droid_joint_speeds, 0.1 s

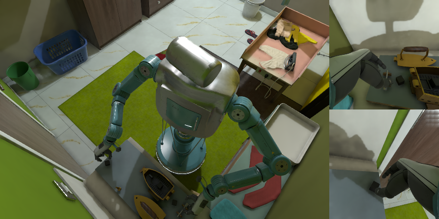R joints 21 36 -29 108 6 -80 83, 510 -284 87, 20 21 -96, 73 -69 0, 23, tips 15 21 124, 16 73 125, 7 44 74. L joints 31 62 -52 115 27 -40 91, 483 232 123, 17 -54 -83, -96 -29 0, 22, tips 15 -21 124, 15 -73 126, 6 -43 75. Torso joints 350. Base. Camera 621 179 1274, -42 -25 -87, -52 86 1

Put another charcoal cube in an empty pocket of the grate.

[-0.01, -0.13, -0.08, -0.25, -0.15, 0.20, 0.04, 0.76, 0.000, 0.011, 0.000, 0.000, 0.000, 0.000, 0.000, 0.000, 0.000, 0.00, 0.00, 0.00, 0.00, 0.00, 0.00, 0.00, 0.77, 0.000, 0.000, 0.000, 0.000, 0.000, 0.000, 0.000, 0.000, 0.000, 0.000, 0.000, 0.000, 0.00]
